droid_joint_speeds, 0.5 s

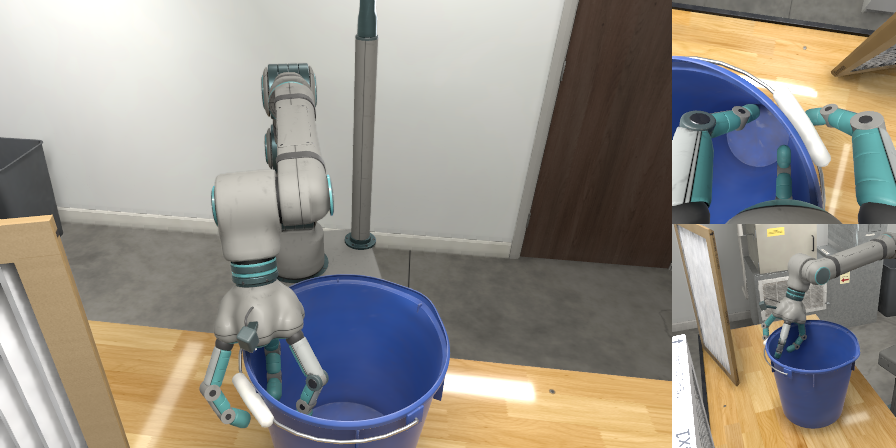R joints 1 14 3 78 3 61 123, 689 -71 209, 40 4 -92, -53 -81 -27, 66, tips 0 -48 178, 35 20 172, -35 20 172. Camera 1171 -48 810, -84 11 -54, 13 99 0

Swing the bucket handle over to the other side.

[0.00, 0.00, 0.00, 0.00, 0.00, 0.00, 0.00, 0.76, 0.000, 0.016, -0.012, -0.014, -0.008, -0.013, 0.014, -0.008, -0.013]
